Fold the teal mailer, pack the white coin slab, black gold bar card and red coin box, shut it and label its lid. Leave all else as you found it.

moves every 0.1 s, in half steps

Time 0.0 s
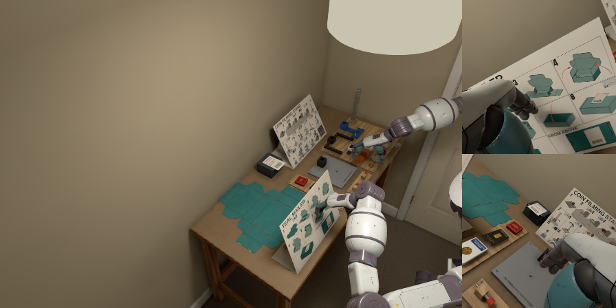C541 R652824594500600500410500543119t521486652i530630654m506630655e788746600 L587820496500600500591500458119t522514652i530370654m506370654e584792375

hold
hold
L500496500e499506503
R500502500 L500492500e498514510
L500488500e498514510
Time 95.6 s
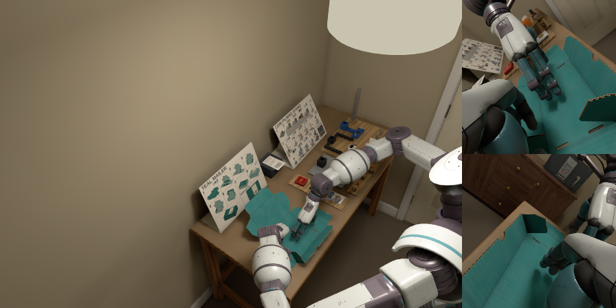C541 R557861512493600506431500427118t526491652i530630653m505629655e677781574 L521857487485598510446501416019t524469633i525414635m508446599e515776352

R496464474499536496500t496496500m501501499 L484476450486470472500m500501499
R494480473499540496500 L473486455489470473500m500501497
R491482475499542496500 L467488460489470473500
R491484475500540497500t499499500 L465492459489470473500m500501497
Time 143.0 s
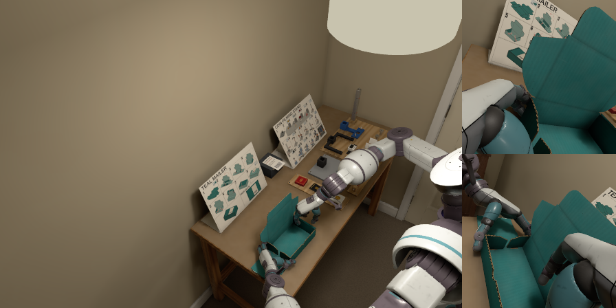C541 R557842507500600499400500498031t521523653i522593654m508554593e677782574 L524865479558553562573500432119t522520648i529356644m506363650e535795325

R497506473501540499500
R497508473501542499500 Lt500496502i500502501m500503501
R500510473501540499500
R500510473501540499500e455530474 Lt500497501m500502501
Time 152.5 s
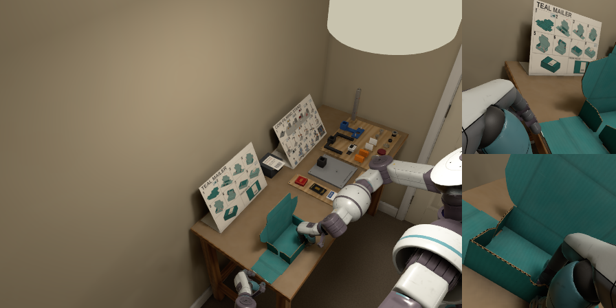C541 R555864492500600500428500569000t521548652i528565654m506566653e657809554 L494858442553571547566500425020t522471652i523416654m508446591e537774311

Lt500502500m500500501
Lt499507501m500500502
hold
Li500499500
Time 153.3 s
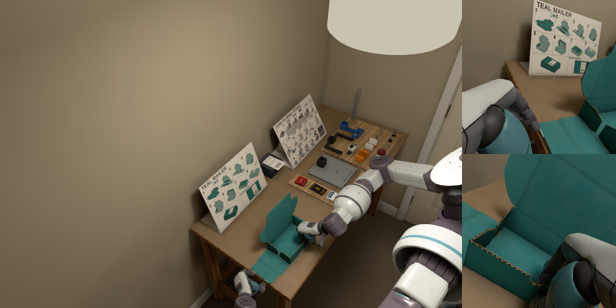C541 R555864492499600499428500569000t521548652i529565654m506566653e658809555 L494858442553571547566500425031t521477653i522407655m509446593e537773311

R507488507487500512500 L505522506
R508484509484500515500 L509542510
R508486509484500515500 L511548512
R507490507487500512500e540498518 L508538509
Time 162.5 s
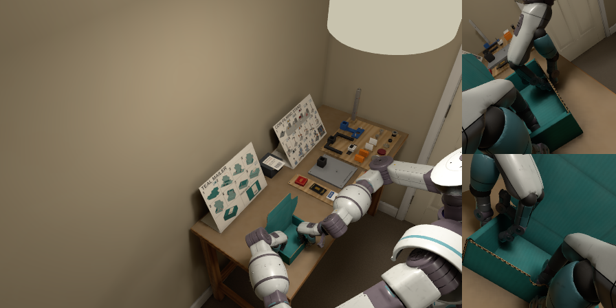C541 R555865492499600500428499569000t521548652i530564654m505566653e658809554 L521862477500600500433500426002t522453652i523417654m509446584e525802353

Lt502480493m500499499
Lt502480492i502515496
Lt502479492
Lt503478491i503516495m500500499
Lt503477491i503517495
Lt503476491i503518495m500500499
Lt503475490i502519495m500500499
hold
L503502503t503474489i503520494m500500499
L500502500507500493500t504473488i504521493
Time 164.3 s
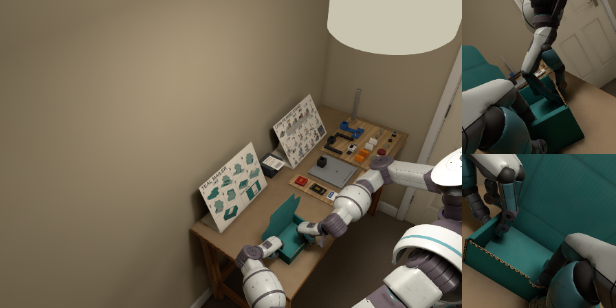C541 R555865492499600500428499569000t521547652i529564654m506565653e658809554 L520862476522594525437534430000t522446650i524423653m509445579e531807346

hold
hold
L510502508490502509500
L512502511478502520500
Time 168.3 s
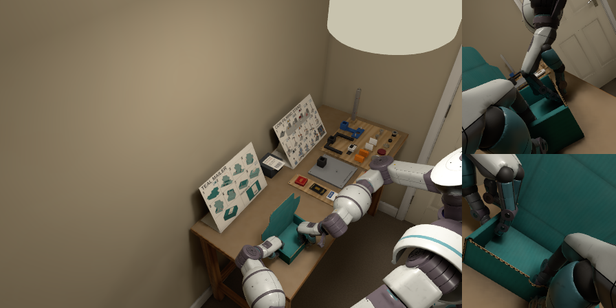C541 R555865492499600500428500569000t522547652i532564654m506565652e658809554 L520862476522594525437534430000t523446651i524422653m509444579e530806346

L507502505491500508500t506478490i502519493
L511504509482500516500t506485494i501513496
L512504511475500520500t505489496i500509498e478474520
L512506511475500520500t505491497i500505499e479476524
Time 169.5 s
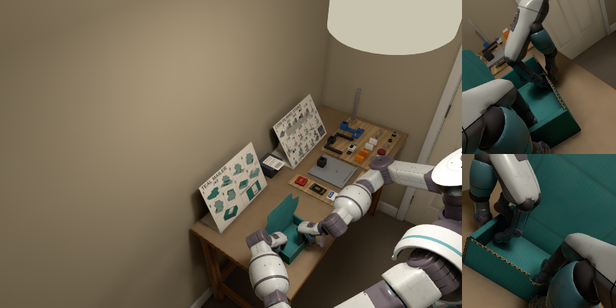C541 R555865492499600500428499569000t522548652i533564654m505565652e658809554 L521865478499600501433500426000t523453653i524422653m509443576e524800353

L503532500t499493498
hold
hold
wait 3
L501518499t499493498i500499500m500500503
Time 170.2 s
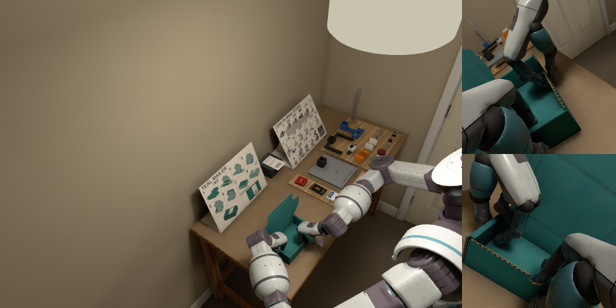C541 R555865492499600500428499569000t522548652i533564654m505565652e658809554 L521865478499600501433500426001t523454653i524421653m509444575e525800353

L501506499t499502499i499495500m500500505
L501494499t498516500i498489501m500503509
L501482499t499523500i498487501m500502512
L500462500t499521500m500501510
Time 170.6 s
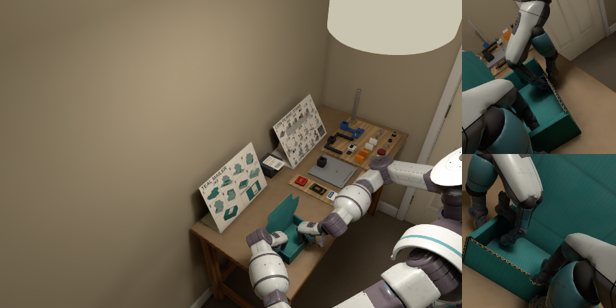C541 R555865492500600500428500569000t522548652i533564654m505565652e658810555 L522862478500600500433500426022t521470653i522410654m509446585e524800353

L497446500t500512500m500500508
L497428500t500504500m500500506
L497422497497498497500
L489436488495488491500e489466488
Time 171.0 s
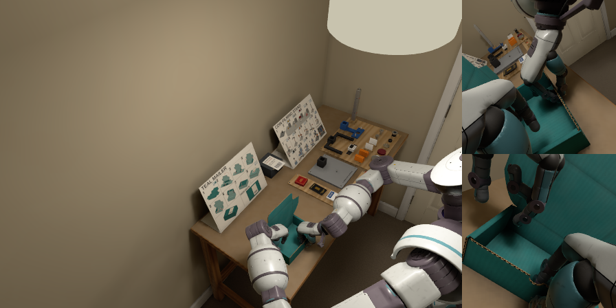C541 R555865492499600500428500569000t522547652i533564654m505565652e658809554 L522849478500600500433500426031t521478653i522407654m509446592e522795352

L479462476489476485500
L469480469488468481500
L469482469488468481500
L470484467490468480500
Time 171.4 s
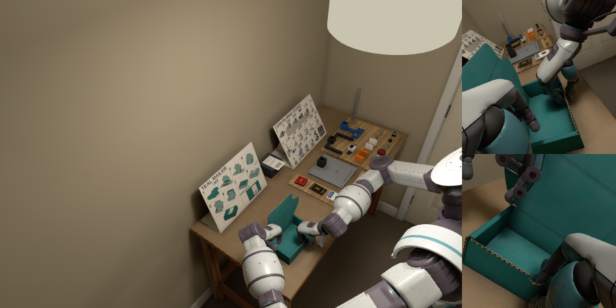C541 R555865492499600500428500569000t522548652i533564654m505565652e658809554 L518843472511599494448501414031t521478653i522407654m509446593e522790348

L472484469491468481500
L472490469493468480500
L472496472494468478500
L473502473495468477500
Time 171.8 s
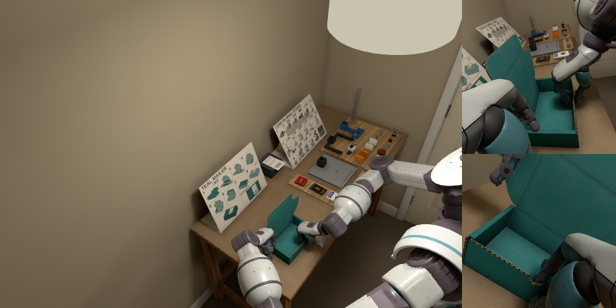C541 R555865492499600500428500569000t522548652i533564654m505565652e658809554 L513840466526596493469501405031t521478653i522407654m509446593e523787341

L473502473497468479500
L474502472497470479500
L474502472497468479500
L474502472495468477500
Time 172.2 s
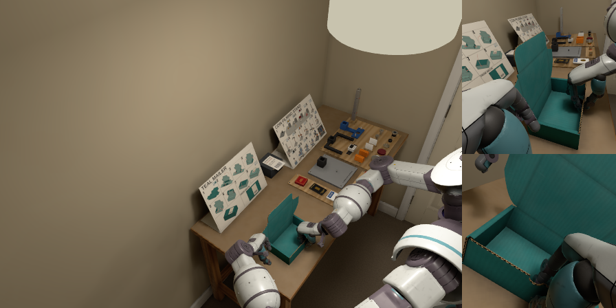C541 R555865492499600500428500569000t522548652i533564654m505565652e658809554 L508839460543590499494502400031t521478653i522407654m509446593e525784334

L476502473495470480500
L484502482496480487500
hold
hold
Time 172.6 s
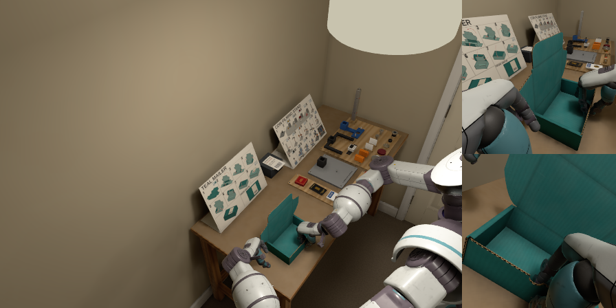C541 R555865492499600500428500569000t522548652i533564654m505565652e658809554 L506839457550587503505500400031t521478653i522407654m509446593e527781330

L499504501
hold
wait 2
L497506500
hold
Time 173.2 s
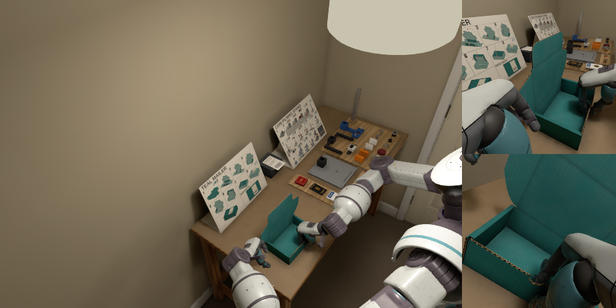C541 R555865492499600500428500569000t522548652i533564654m505565652e658809554 L506839457550587502505500400031t521478653i522407654m509446593e527782330

hold
hold
R500506497 L479502522503488492500t500497500i500501500
R497500500 L460504542508478485500t500496500i500504500e495520524
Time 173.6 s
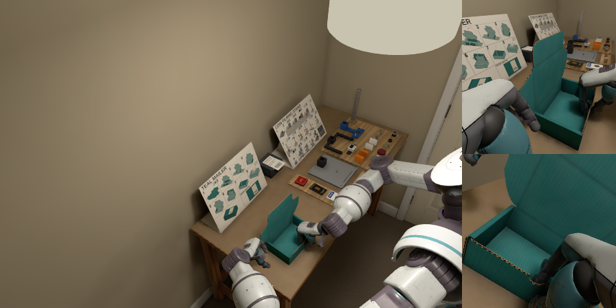C541 R555865492500600500428500569000t522547652i533564654m505565652e658809554 L505839458551586504508500400031t521477653i522407654m509446593e527782331

R491498511 L449506554511472479500t501491499i501507499m500500499
R482498527e498482510 L449504554511470479500t500499500i500500501m499500500
R472500547e501478513 L453504553511470479500t499500500i500499500
R463500560e502478514 L453502553511468482500t500492499i501508499m500500499
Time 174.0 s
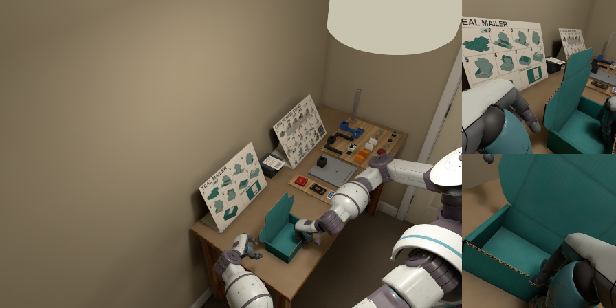C541 R552864497500600500427500569000t522548652i533564654m505566653e657807556 L495840470560577521527505404025t522473653i522409655m508446592e525789338

R454500580500500500500e505476517 L453504553511468482500t500501500i500501500m500500501
R447502591e503474516 L453506553511468482500
R447500588e502476514 L452506554511470479500
R454500574e501482510 L451504553511470482500
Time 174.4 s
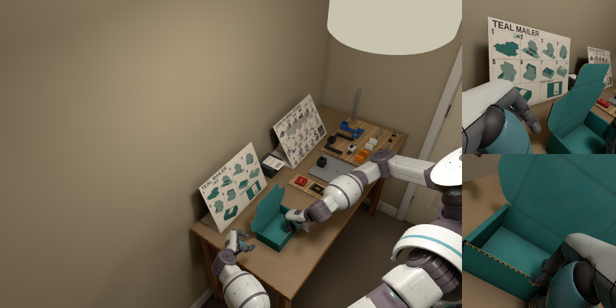C541 R542864513501600500428500569000t522548652i533564654m505566653e658802559 L486840481564567539547506412024t521473653i522411655m508446593e525795344

R466502555e498488507 L453506553511468482500
R477500540 L455504552511468482500
R489500521 L456504553511468479500
Rt503530487i496480491m501491496 L455506554509468481500
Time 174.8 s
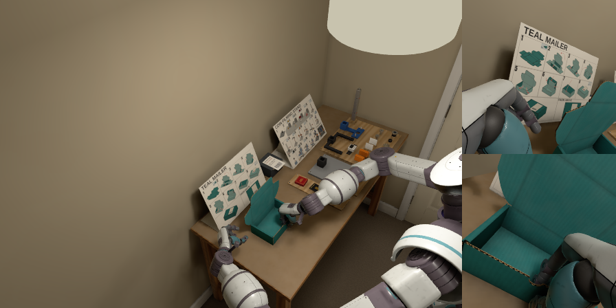C541 R537864522500600500427500569000t522548652i533564654m505566653e657800560 L478840491562556554563505423025t521473653i522411655m508446593e525801351

L455506554509468481500
L459506550509470483500e500518533
R500502500 L474504534506480489500e500510521
Le500502506
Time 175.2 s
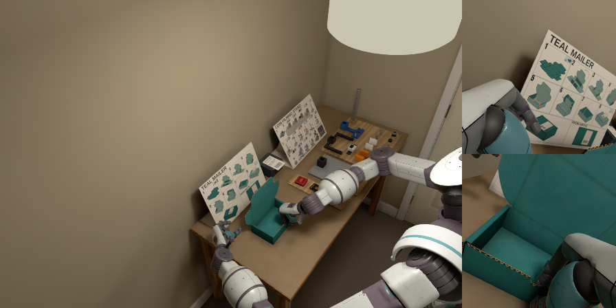C541 R537864522500600500427500569000t520548652i528564655m506567653e658800560 L469841503556544570578499437025t521473653i522411655m508446593e525804358

R500500500
hold
hold
hold
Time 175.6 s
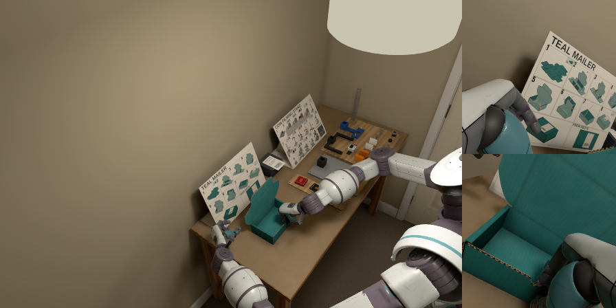C541 R537864522500600500427500569000t520548652i528564655m506566653e657800560 L468840503556544570579500438025t521473653i522411655m508446593e525804358

hold
L501500501
R500502500
L500498500
hold
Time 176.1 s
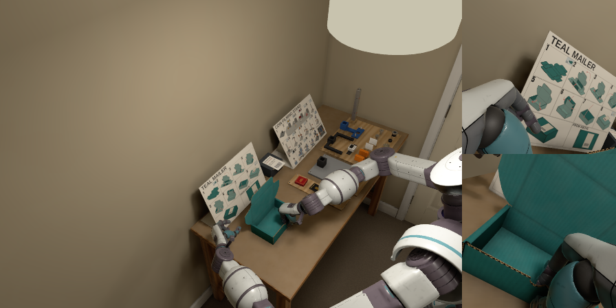C541 R537864522500600500427500569000t520548652i528564655m506566653e658800560 L469840503556544570579500438025t521473653i522411655m508446593e525804358

L500500500
hold
Rt502516495i501489496m501495498
Rt500499500i500499500m500499500
Ri500501500m500501500
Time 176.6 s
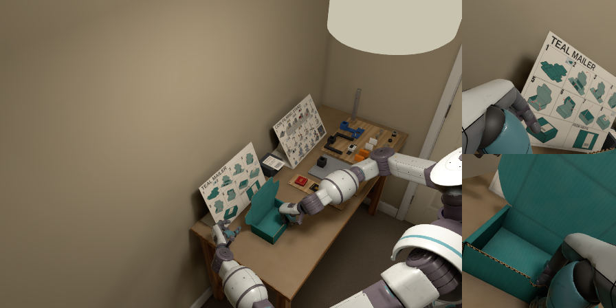C541 R537864522500600500428500569000t520546653i529565655m506567654e658800560 L469840503556544570579500438025t521473653i522411655m508446593e525804358

hold
Rt500500499i499501499m500501499
Ri499501500m500502500
Rt500496500i499506500m500506500
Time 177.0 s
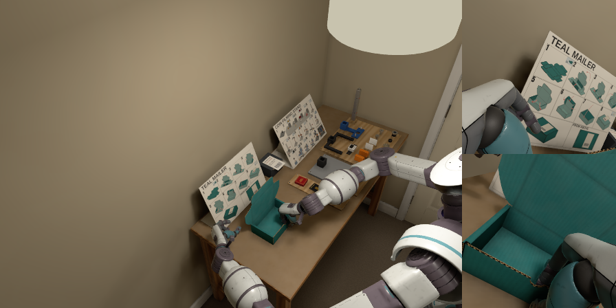C541 R537865522500600500428500569003t520544652i527566655m506569653e657800560 L469840503556544570579500438025t521473653i522411655m508446593e525804358

Rt501493500i501513500m500507501
Rt501494501i502509500
Rt501498501
Rt501501501
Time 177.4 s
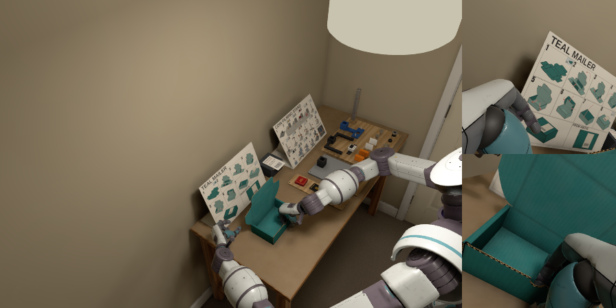C541 R537865522500600500428500569016t521539653i529576655m506575654e657800560 L469840503556544570579500438025t521473653i522411655m508446593e525804358

hold
R501498501500494500500
R503494503500486500500
R501476504500484500500 L500500503500492500500
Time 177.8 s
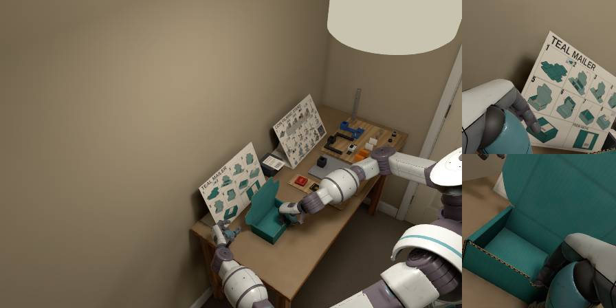C541 R537864522500600500424500564015t521540653i529576655m506575654e658799561 L468840503555544571579500438025t521473653i522411655m508446593e525804358

R501446501500490500500 L500502506500476500500
R501434501e499466517 L503504506500468500500
R501450501 L503502503500474500500
R500470506499500499500 L503502503500484500500
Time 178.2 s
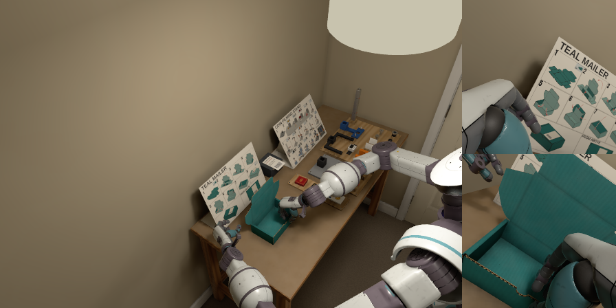C541 R537854523500600501422499562015t521540653i529576655m506575654e659794564 L468841504543544579588500452025t521473653i522411655m508446593e524800352

R498478507 L500504506500488500500
R497476508 L500502506500488500500
R500476506 L500502506499486501500
R503476506 L501500504500488500500
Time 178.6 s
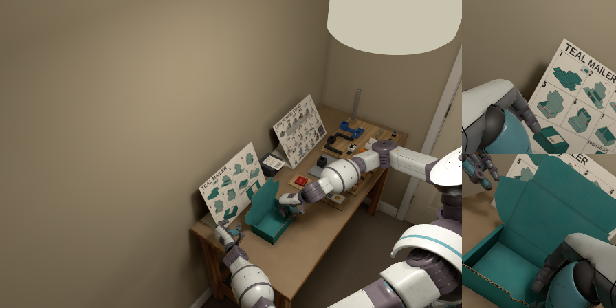C541 R537849524500600500422500562015t521540653i529576655m506575654e659792565 L468841506536544582592499460025t521473653i522411655m508446593e521792351

R500480508 L510496508e480452505
R495490513499500499500 L518500514501498499500e507514502
R491496514 L511500509500496500500e529564496
R492496515499500499500 L490508492499488499500e545590487
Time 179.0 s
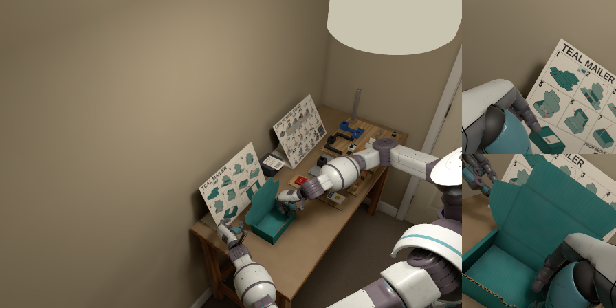C541 R536846527501600499422501562015t521540653i529576655m506575654e659790565 L470841507532544584593500464025t522473653i522411655m508446593e521792351

R492498512 L485506487500486500500e539576489
R492492512499500499500 L492500494501488501500e531556496
R491494514 L499498501501490501500
R492496515 L499502501500490500500
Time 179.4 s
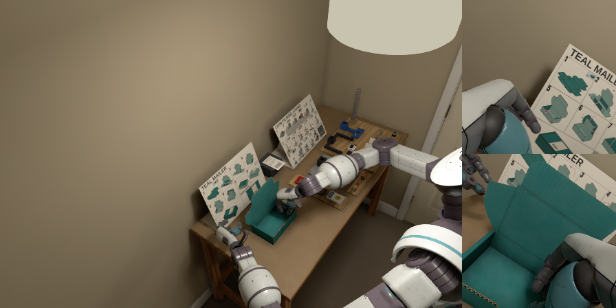C541 R534845529502600499422502562015t521540653i529576655m506575654e658789566 L468841506525544586596500472025t522473653i522411655m508446593e528804350

R494498514 L500504503500492500500
R494496514499500499500 L500502503500492500500
R494494514 L500502503500490500500
R495498510 L504504507500480500500
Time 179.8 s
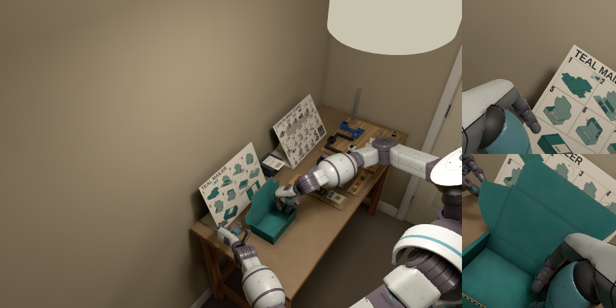C541 R533845532503600498422504562015t521540653i529576655m506575654e658788566 L468841507521544587597500477025t522473653i522411655m508446593e533812351

L504504510500468500500
R500500500 L505508512500460500500
L501504510500458500500
L501502507500470500500
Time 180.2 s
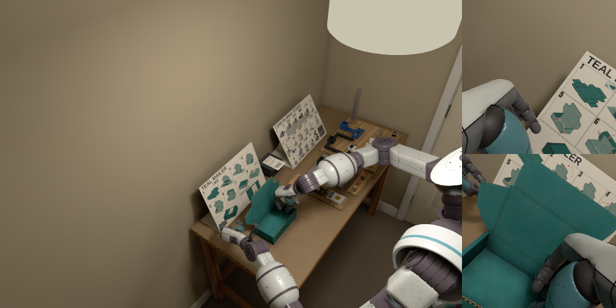C541 R533844532503600498422503562015t521540653i529576655m506575654e658788566 L467842509500544590600500500025t522473653i522411655m508446593e550835361

L501502504
hold
hold
hold
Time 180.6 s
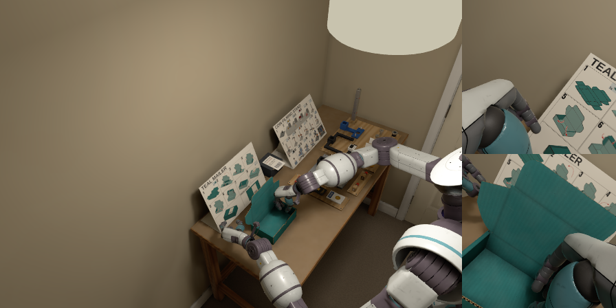C541 R533844532503600498422503562015t521540653i529576655m506575654e658788566 L467842509495544590600500506025t522473653i522411655m508446593e554839365

R491538508493502493500t500504500i500496500m500498501e485506492
R482574513488502484500t500505500i500495500m500496501e473516482
R482596510483502478500t500505500i500494500m500496500e467526476
R487586506483500478500t500505500i501494500m500494500e470526476
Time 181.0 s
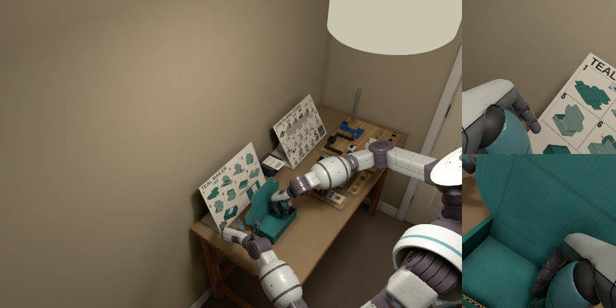C541 R531858533514598489424518562006t521545653i529571655m506571655e654791563 L467842509495544590600500506025t522473653i522411655m508446593e554840365

R494570505483500481500t500505500i501494500m500494500e473520476
R498552504484500482500t500505500i500494500m500495500e473514479 L504498502
R497532503485500484500t500505500m500496500 L518496502
R497526503488500484500t501508498i499494498m500497499 L535504503500502500500
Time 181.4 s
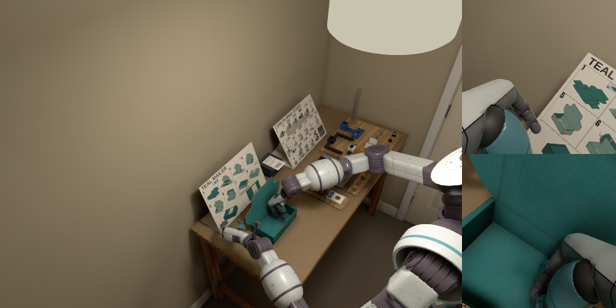C541 R530866534525595479427532560000t521548654i530563654m506566655e648793558 L468842509495544590600500506025t522473653i522411655m508446593e554840365

R500522500t501512496i500495498m500495498 L541502501e516510485
R504520499497500494500t501505499i500501500m500499500 L540502496
Rt501504498 L543500496
Ri501502501 L545502499t500505501
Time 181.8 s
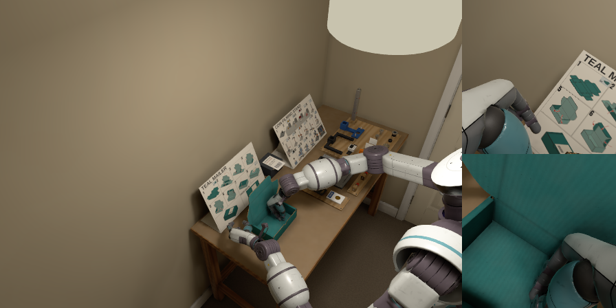C541 R530867534528593477428536559000t520548654i529561653m506563654e646793557 L476842507496544590600500505020t521469652i522411655m508446593e558842361

Rt501504498 L547500504t500507501
Rt501505499 L544502506500502500500t500507501
Rt501505499 L535500512500516500500t500506501
L522500515500532500500
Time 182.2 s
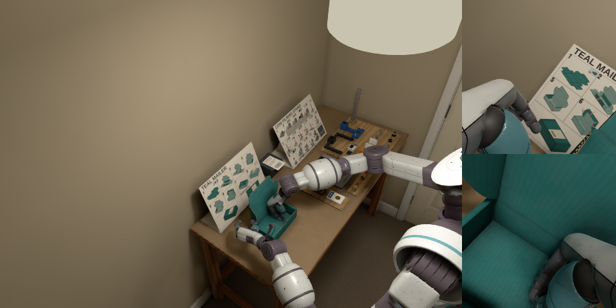C541 R530867534528593477428536559000t520547654i530561653m506563654e646793557 L486842508502544590600500498025t521473653i522411655m508446593e561843359

Rt501505498 L513496518501540501500e405408449
Ri500503501 L513498520500542500500
L516498523500542500500t501505500
Ri501504501m500501500 L513496523500542500500
